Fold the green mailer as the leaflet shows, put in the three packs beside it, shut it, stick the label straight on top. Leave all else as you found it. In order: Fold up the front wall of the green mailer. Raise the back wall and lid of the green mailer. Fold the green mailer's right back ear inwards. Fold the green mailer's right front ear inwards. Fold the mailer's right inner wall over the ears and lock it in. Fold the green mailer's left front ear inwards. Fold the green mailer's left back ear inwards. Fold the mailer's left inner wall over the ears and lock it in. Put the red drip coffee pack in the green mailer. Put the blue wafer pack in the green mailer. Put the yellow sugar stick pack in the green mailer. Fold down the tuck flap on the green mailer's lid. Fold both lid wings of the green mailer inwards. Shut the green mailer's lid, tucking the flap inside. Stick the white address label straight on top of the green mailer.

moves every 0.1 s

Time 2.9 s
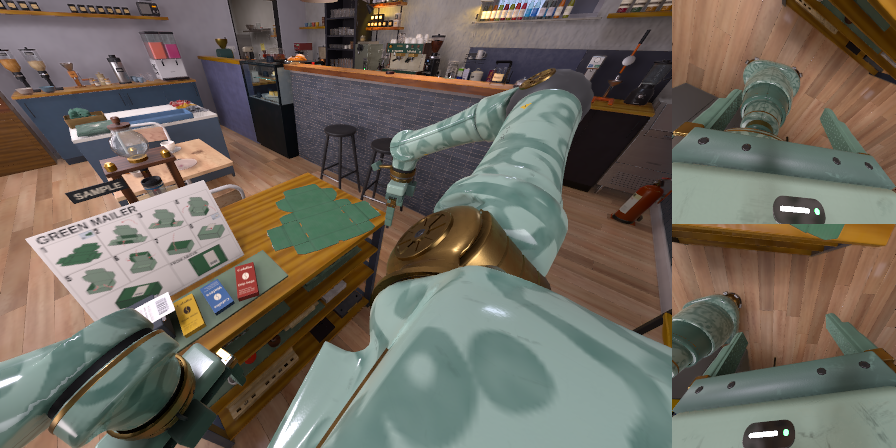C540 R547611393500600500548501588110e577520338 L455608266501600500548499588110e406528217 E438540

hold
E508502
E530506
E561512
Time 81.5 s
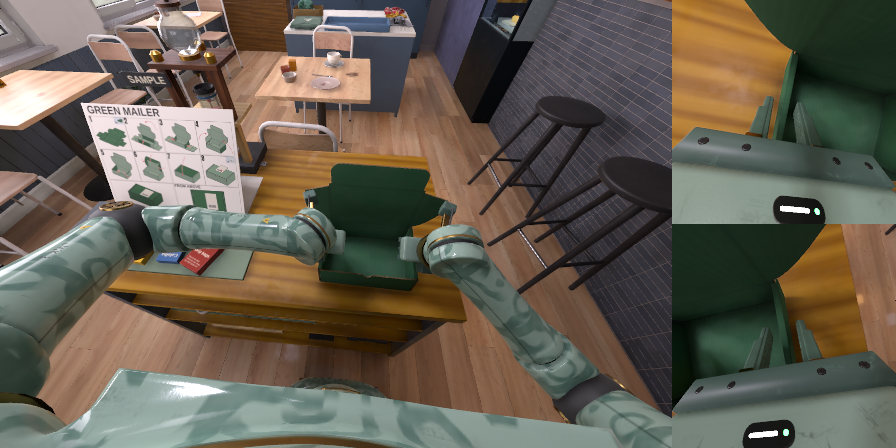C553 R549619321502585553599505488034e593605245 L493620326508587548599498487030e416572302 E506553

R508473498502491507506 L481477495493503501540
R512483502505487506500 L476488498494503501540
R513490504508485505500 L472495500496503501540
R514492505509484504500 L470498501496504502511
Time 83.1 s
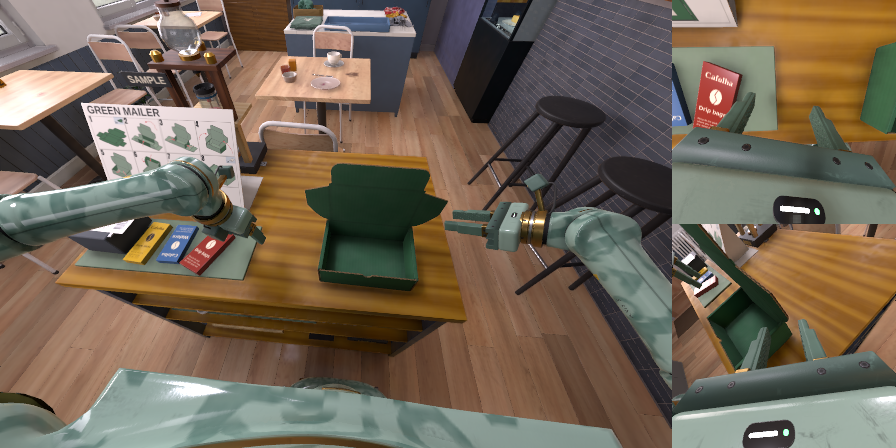C553 R566600329429548551564513576040e619587231 L444615327508597523594500466077e377556279 E506553

R500492508509484504500 L471506500497504502500
R500493508509483504500 L471507500497504502500
R501493507509483504500 L471506501496504502500
R501493507509484505500 L471506501496503501500
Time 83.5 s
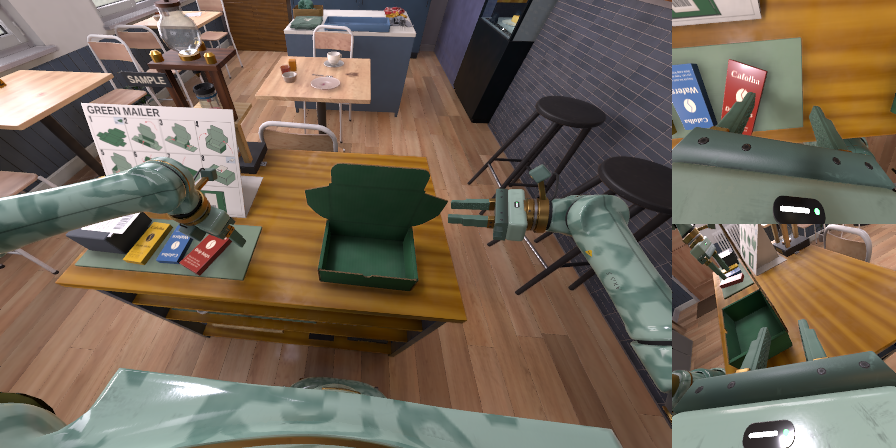C553 R566598332416538539545506589040e616589240 L433617327507598518592501461077e372553273 E506553

R499493507509484505500 L470506501497503501500
R489496505508484504500 L470505501497504502500
R478500503508485504500 L470504501496504502500
R468505502506489503500 L476503500497503501500
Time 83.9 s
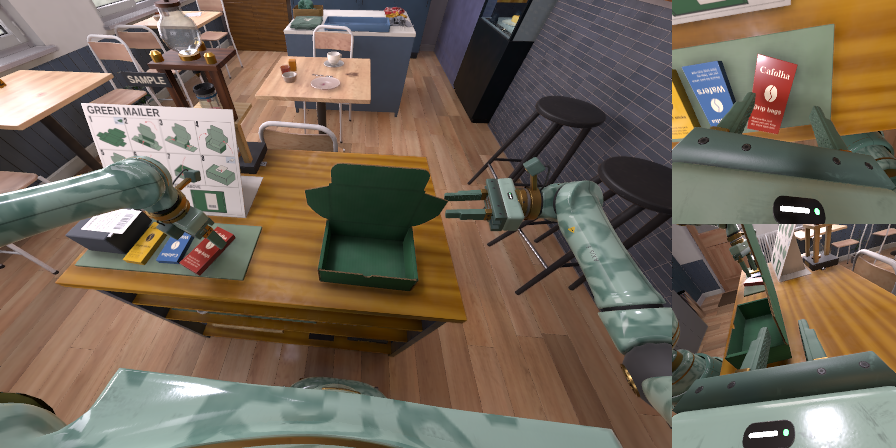C553 R563595335407528522522495598040e610589252 L421619328506599513589501455077e369551268 E506553

R462508502504493502490 L484502500498502501500
R463508502 L492500499
R469507503501499500470
R481505502
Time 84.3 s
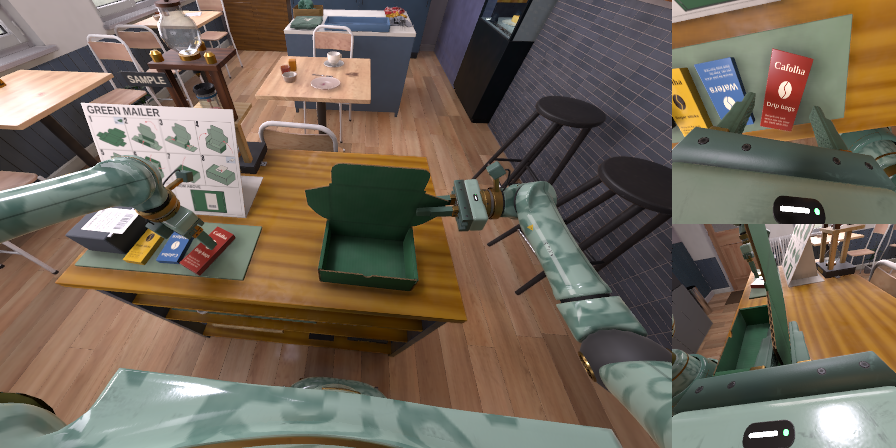C553 R547599336404524514512490599002e602594256 L415620328505599510588500453077e369550267 E506553

R492502501
hold
hold
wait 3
L500500501
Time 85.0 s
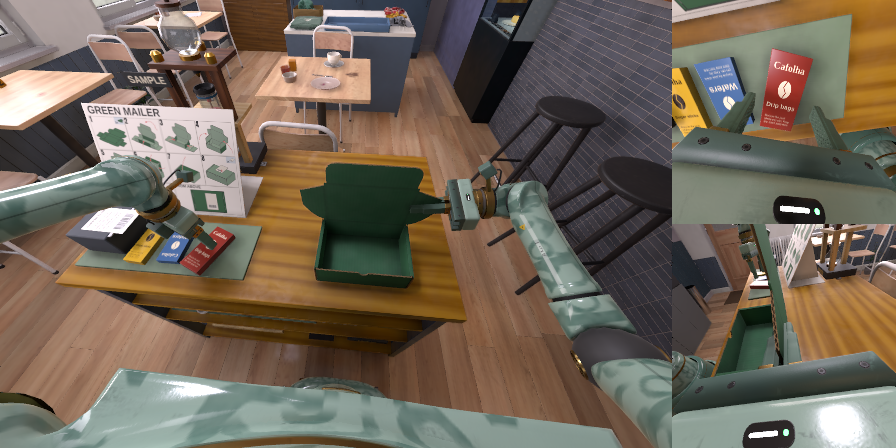C553 R544599337404524514512490599002e601594257 L415620328505599510588500453077e369550267 E506553

hold
hold
hold
L499516500
L499531501500501500500
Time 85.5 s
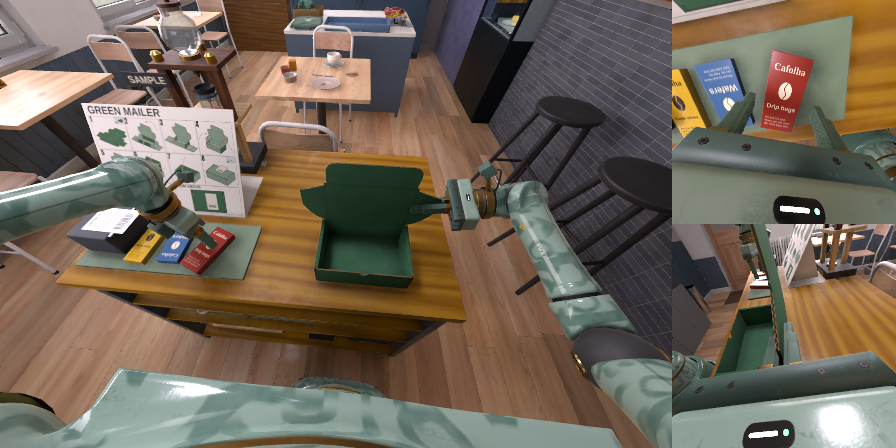C553 R544599337404524514512490599002e601594257 L415623328505599510588500453077e369551267 E506553

L499533501
L500525500
L500513499
hold
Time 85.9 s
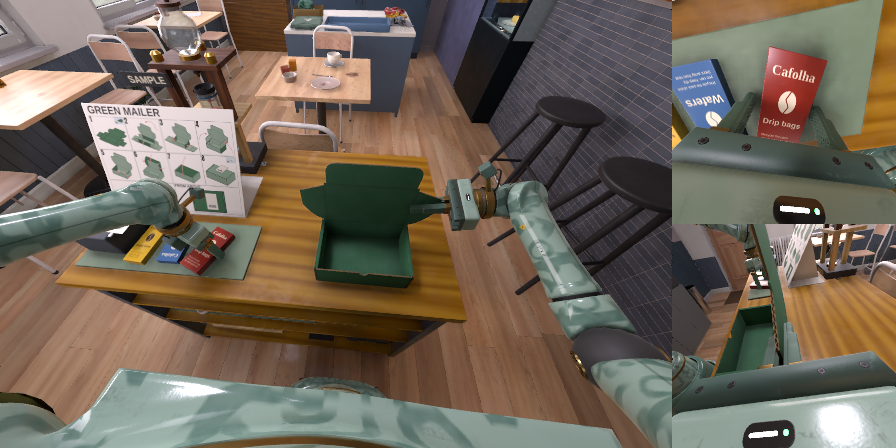C553 R544599337404524514512490599002e601594257 L414634328505599510588500452077e371555268 E506553

hold
L500499500500500500497
L500499500500500500496
hold
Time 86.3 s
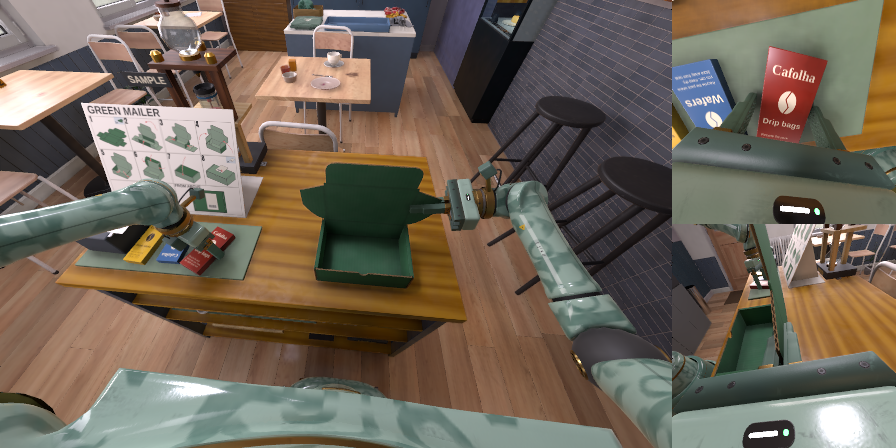C553 R544599337404524514512490599002e601594257 L414634328505599510588500452073e371555268 E506553

L500499500500500500497
hold
L500499500500500500497
hold
